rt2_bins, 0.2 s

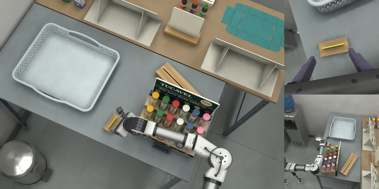R 711 390 947, 18 47 -87, 93 -37 -1, 82. Base. Camera 268 290 2494, 37 1 -93, 20 -98 7

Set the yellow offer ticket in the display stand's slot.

0 128 128 124 128 128 128 66 128 128 128
